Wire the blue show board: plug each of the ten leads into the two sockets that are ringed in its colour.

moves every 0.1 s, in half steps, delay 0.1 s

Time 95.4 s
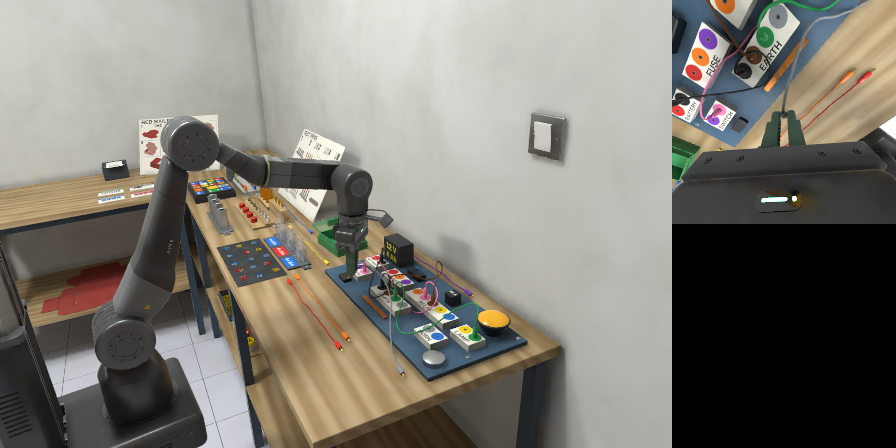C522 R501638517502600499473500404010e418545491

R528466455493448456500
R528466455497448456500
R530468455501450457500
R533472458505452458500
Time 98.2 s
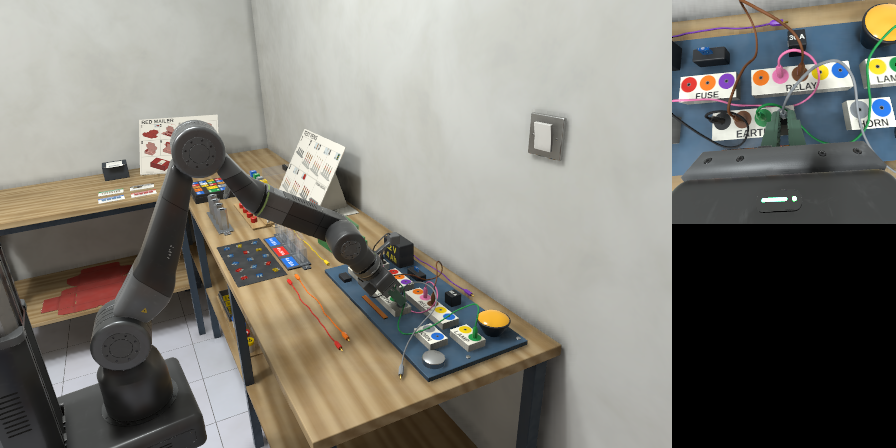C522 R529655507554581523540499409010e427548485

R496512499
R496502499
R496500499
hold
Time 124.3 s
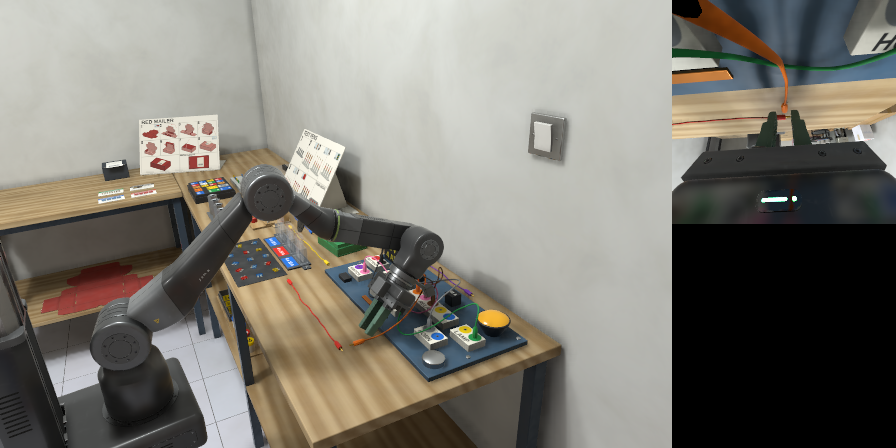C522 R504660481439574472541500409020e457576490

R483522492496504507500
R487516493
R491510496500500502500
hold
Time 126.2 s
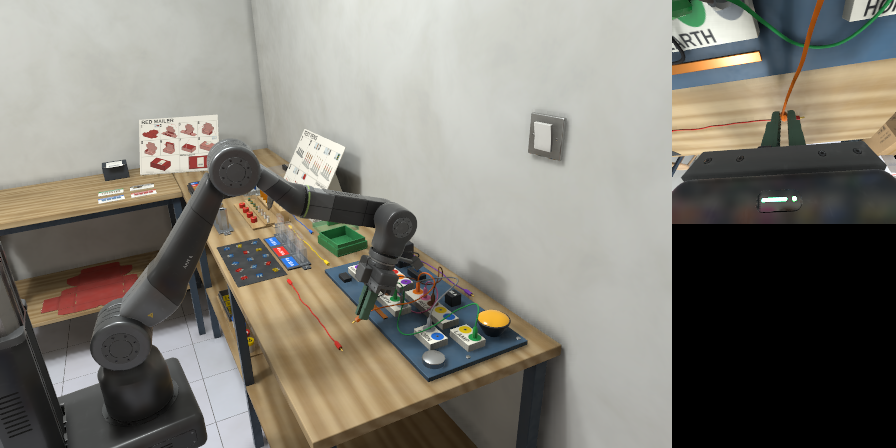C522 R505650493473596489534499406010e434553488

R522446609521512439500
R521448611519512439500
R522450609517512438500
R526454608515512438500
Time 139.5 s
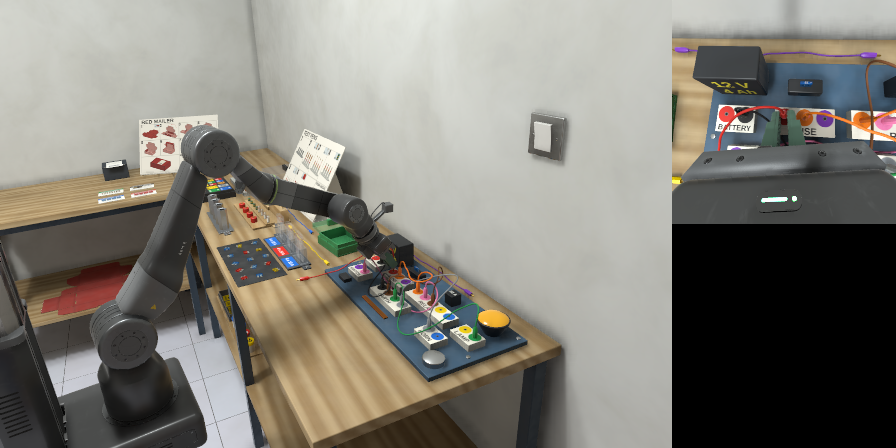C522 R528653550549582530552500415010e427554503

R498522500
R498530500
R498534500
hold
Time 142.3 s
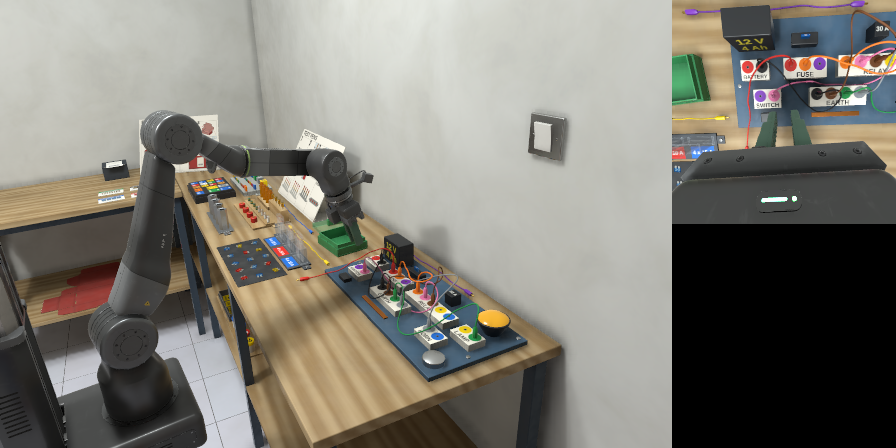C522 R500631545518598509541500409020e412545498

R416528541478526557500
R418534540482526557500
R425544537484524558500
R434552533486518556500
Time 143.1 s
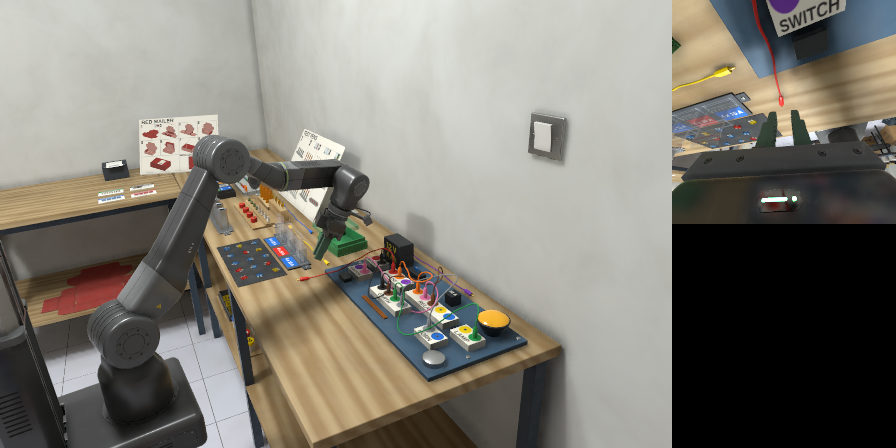C522 R474650558448585491517500401020e431564518

R489522504499502514500
hold
hold
hold
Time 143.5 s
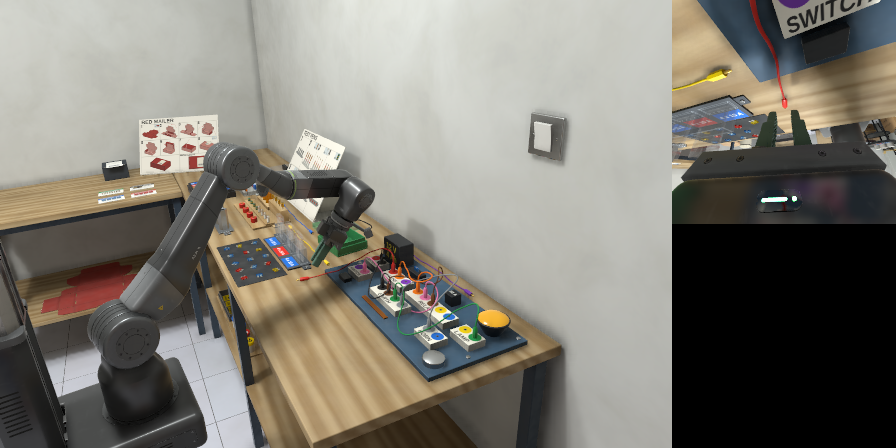C522 R473653559443582491516500401020e433567519

hold
hold
R500500498
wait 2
R489516496497502514500
R477532493495504525500
R475538493496504530500
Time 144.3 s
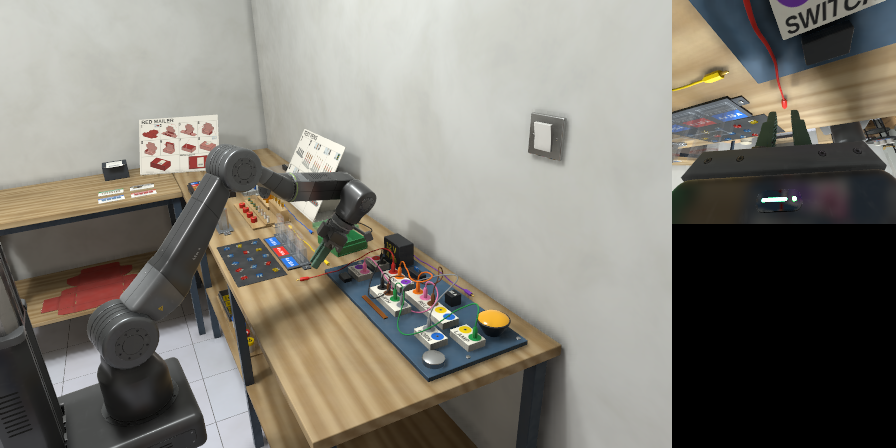C522 R471656558436576490515500401020e437571521

R475530493497504524500
R477528495498504518500
R478524495499502512500
R484518497498502508500
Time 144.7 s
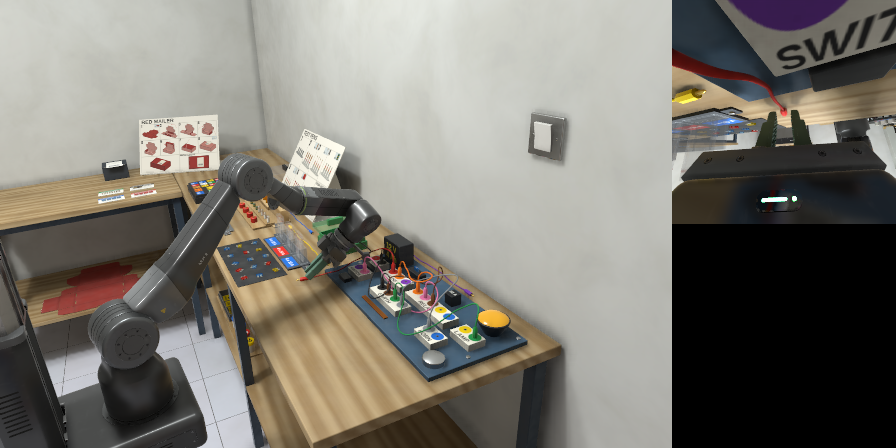C522 R466663558425566491512500401020e440576523

R488510497499502504500
R492506498
hold
hold
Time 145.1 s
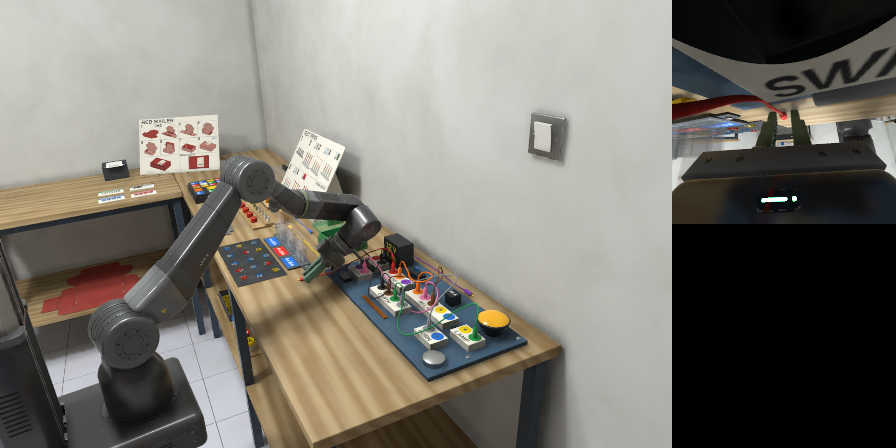C522 R466664557424565491511500401020e441576523

R494506499500500502481
hold
hold
hold
hold
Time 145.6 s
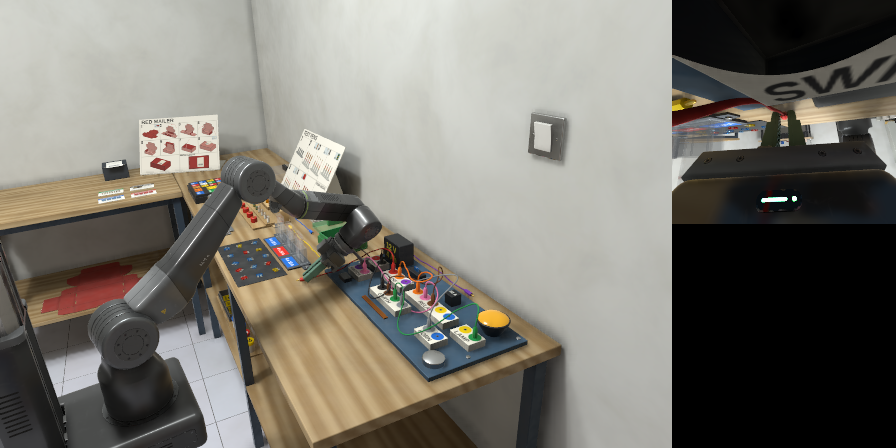C522 R466664557423564491511500401010e441577523

hold
R498496500502498492500
R504480499503498478500
R514456501504496460500
R524438503508494444500
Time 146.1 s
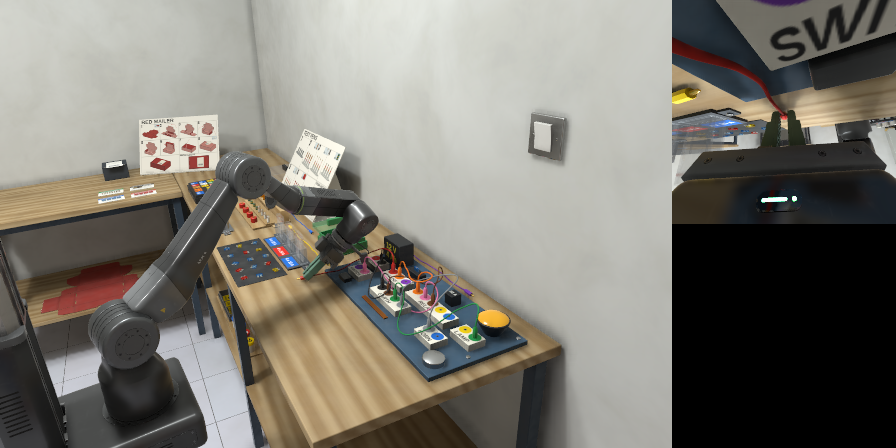C522 R467660558434575491513500401010e436570521

R535432508509490437500
R549436510510488433500
R559442513512486433500
R563442513516484434500
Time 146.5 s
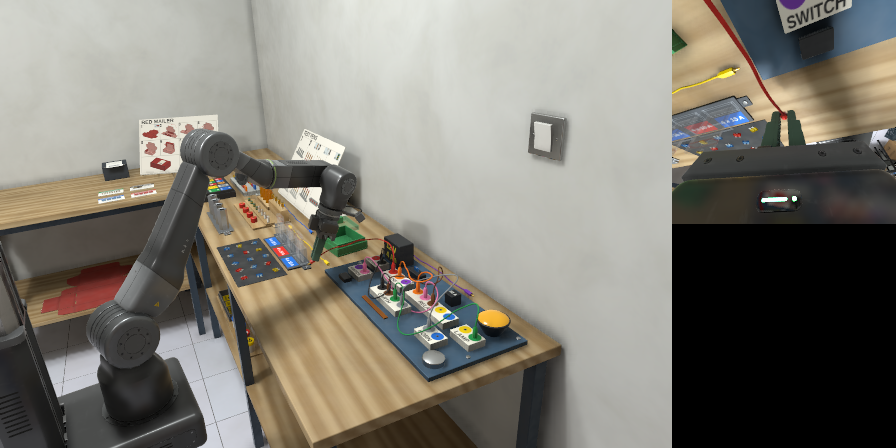C522 R477646560476597494521499402010e420555513

R563444511518484436500
R565444512518484436500
R566448514520484437500
R568452515522486437500
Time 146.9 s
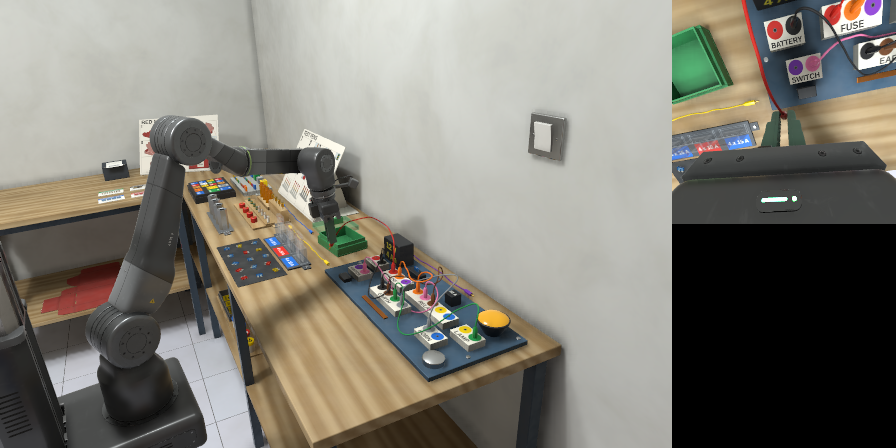C522 R491635563522597507533500405010e409546505

R572472517520486443500
R577500523518488453500
R574530526515492468500
R564550524508496483500
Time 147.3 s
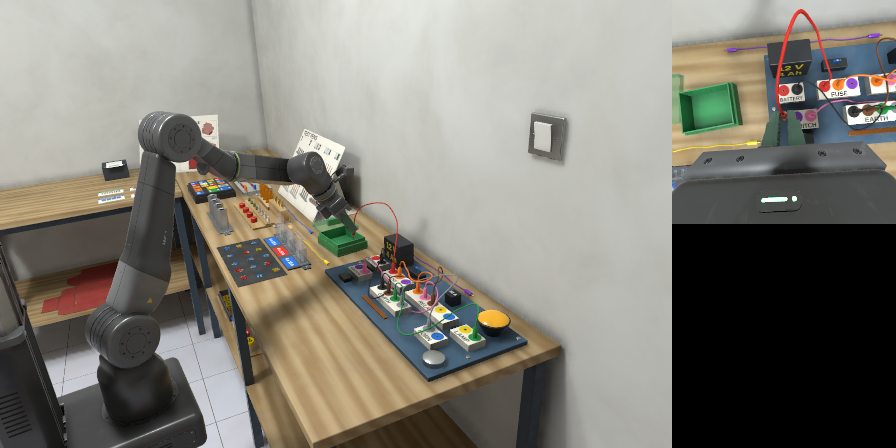C522 R506633568551583522540500409010e409546504

R549556519504498493500
R538556514
R529546508
R523540507
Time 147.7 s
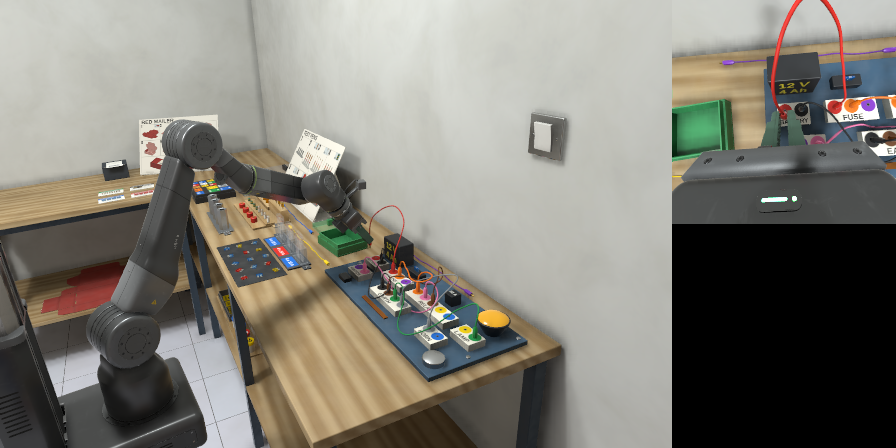C522 R515645571554581524541500409010e418553511

R517532506
R511524504
R506512501
hold
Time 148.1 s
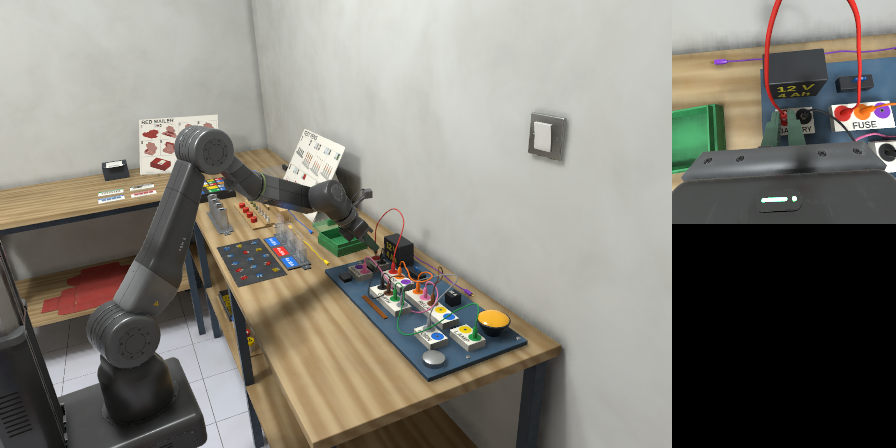C522 R518650573554581524541500409010e421556514

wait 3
R498502500
R500506500
R500508500
R498510498
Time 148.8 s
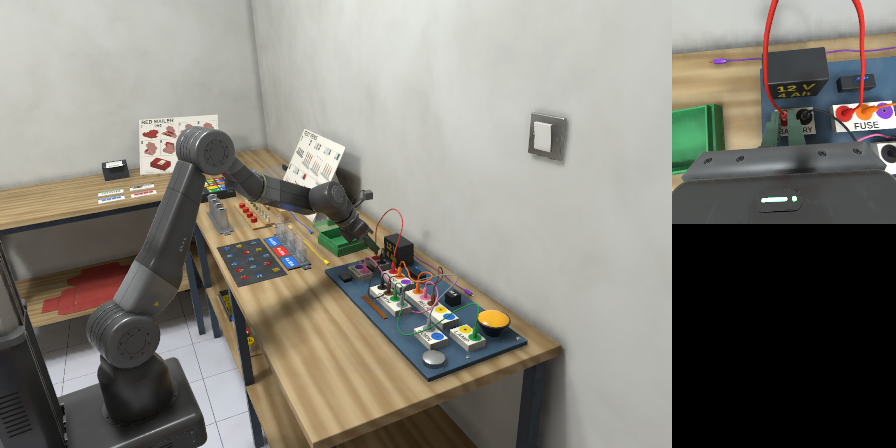C522 R518651573554581524541500409010e422557514

R498514498
R498522498
R498528498
R498534498
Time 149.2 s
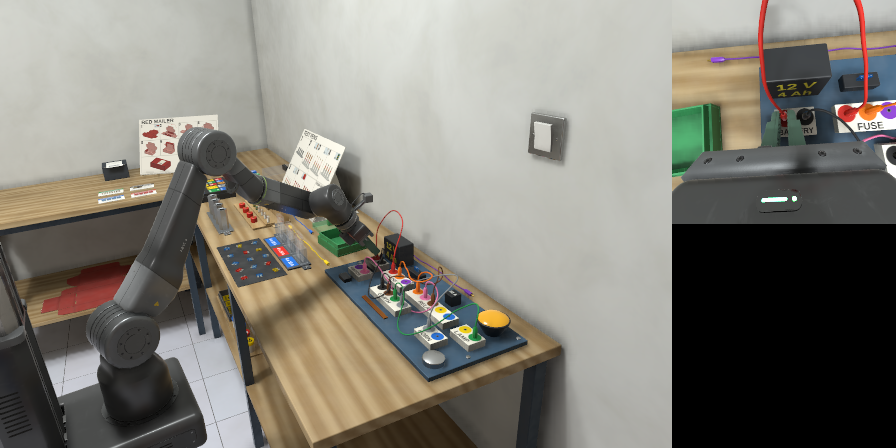C522 R518653573555580524541500409010e423557515

R498534498
R498522498
R498514498
R498504498
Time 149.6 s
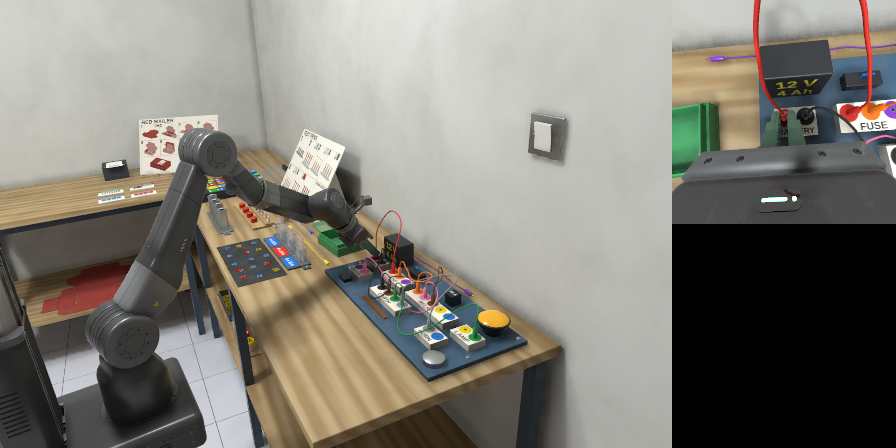C522 R518654573555579525541500409010e423557515

R498502498
hold
hold
R498498498500500500500
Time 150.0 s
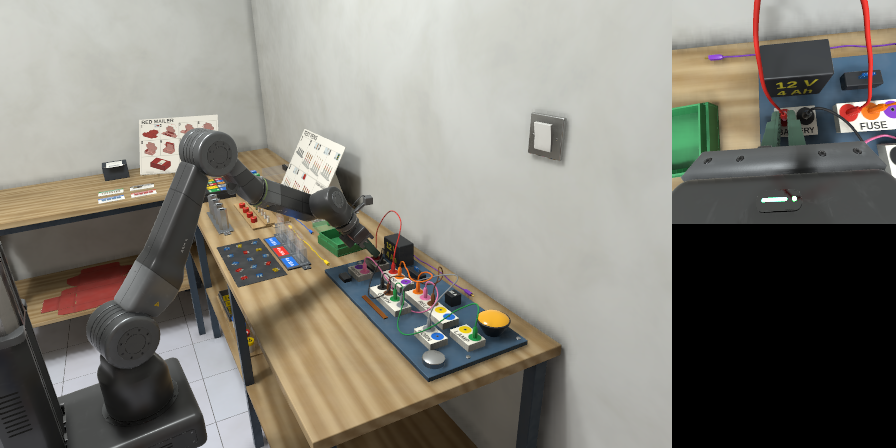C522 R518654573554581524541500409010e423557515

hold
hold
hold
R498498498500500500510
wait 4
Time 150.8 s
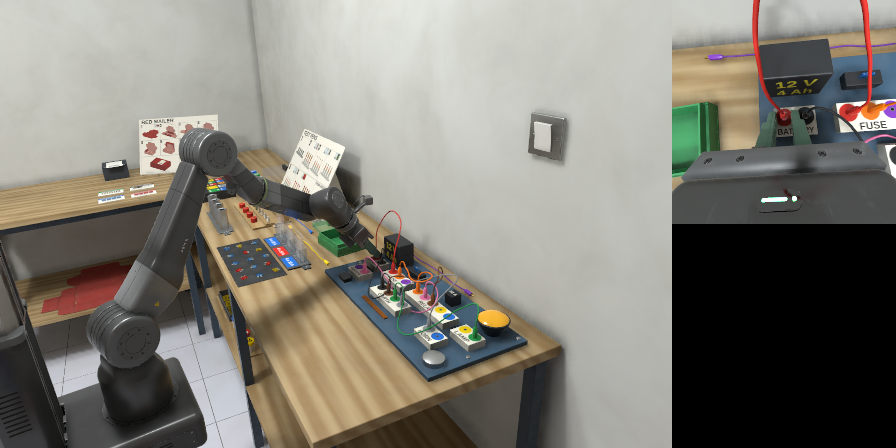C522 R518654573554581524541500409020e423557515

hold
R495490497
R481472492500500502500
R465448484499502504500
R448422477498502508500
R441406469499504514500
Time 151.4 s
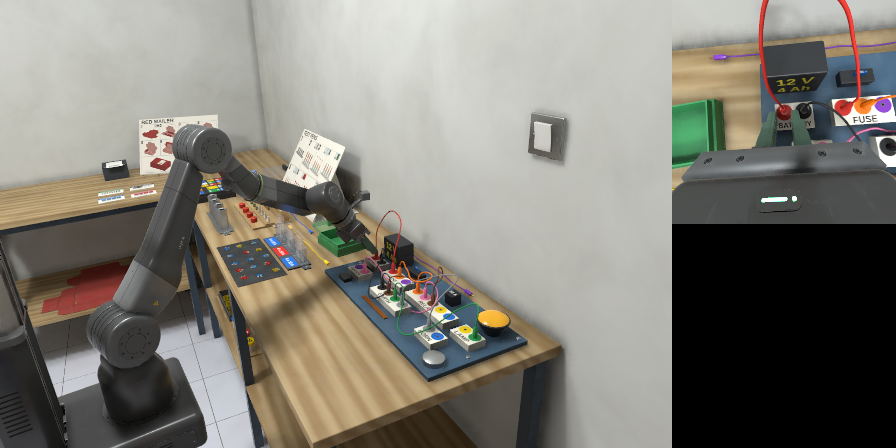C522 R513647571553582523540500409020e416551510

R448402466503514523500
R467416471508526528500
R504448480518540532500
R533476489526552532500
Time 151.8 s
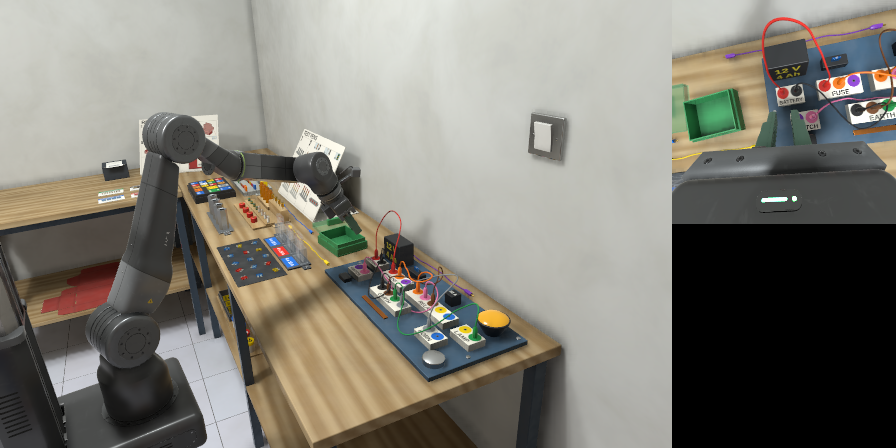C522 R504628565542588521527510404020e410546502

R551496492528558533500
R553500493526558530500
R555500493524558530500
R554500495524558530500
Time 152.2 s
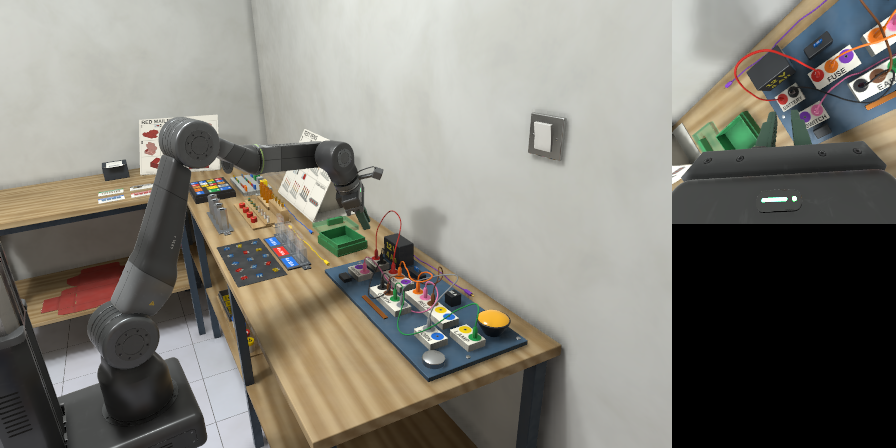C522 R515628563530592524482530406020e421551505

R554502495522558529500
R554502495520558529500
R554500495520560531500
R554502495518560532500
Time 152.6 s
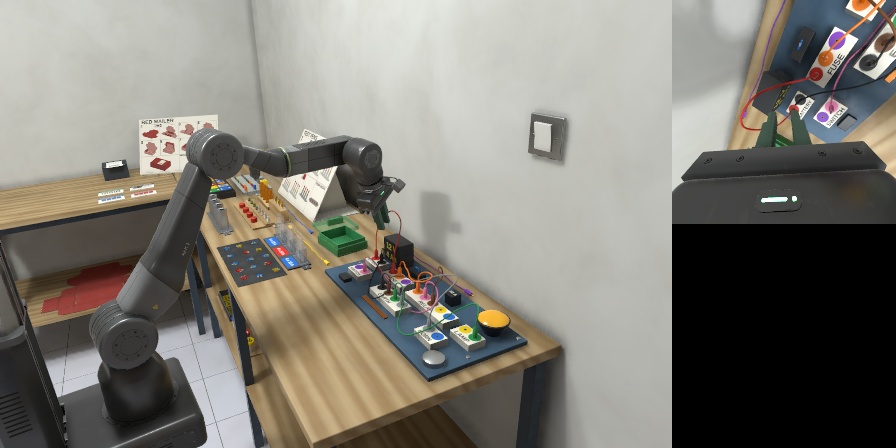C522 R527628563520594528438534430020e433560507

R552502495516560532500
R554502495516560532500
R555504493515558534500
R557514494515556534500
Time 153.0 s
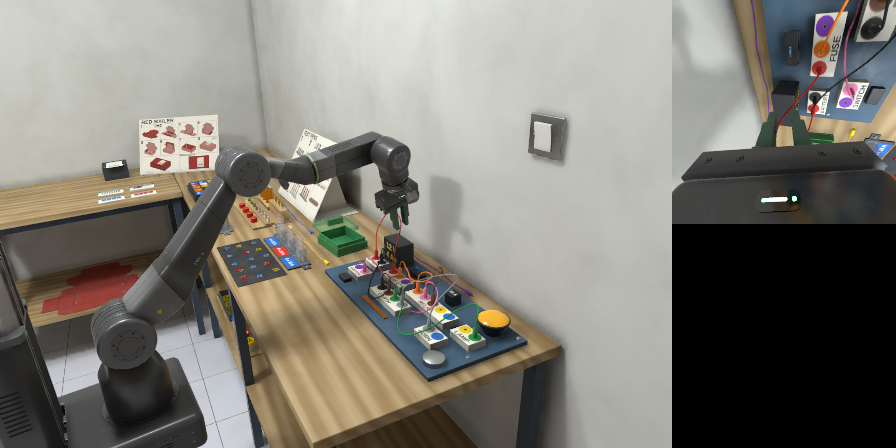C522 R539629562510594532408521468020e448573509

R559528494522550531500
R556542496529540525500
R546552496534524515500
R533550497533512507500
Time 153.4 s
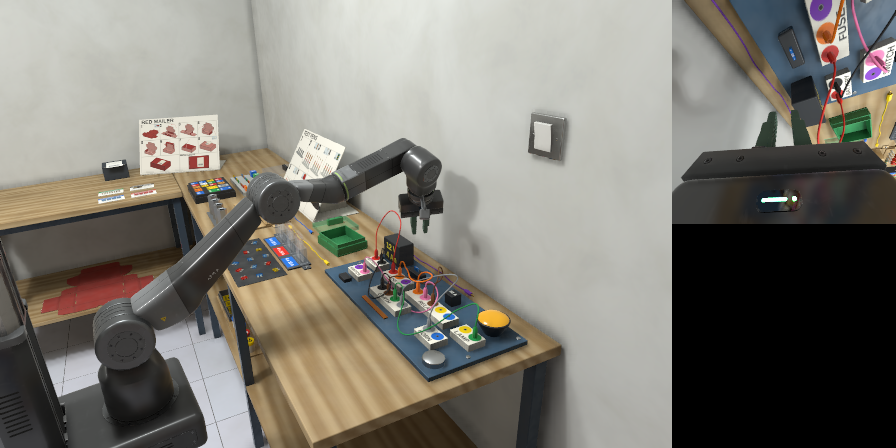C522 R551636561503589546400502502020e460587506

R523540497526506502500
R515528499518502500500
hold
hold
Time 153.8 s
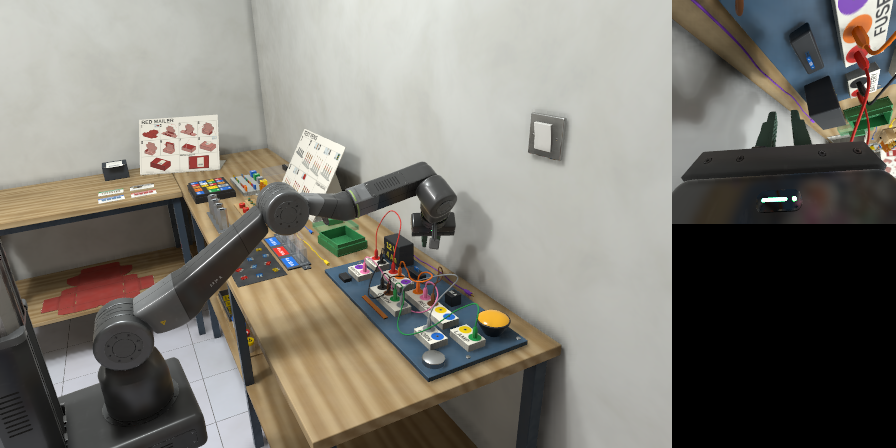C522 R556644560503580560400499506020e463589503

hold
hold
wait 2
R496498499
hold
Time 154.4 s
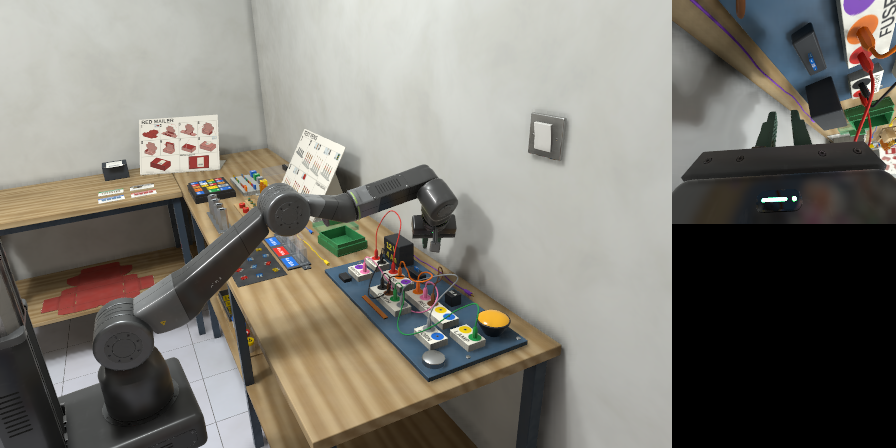C522 R556644560503580560400500506020e463589502

hold
hold
R499522516506500499500
R499544533511500498500
R500556539513500499500
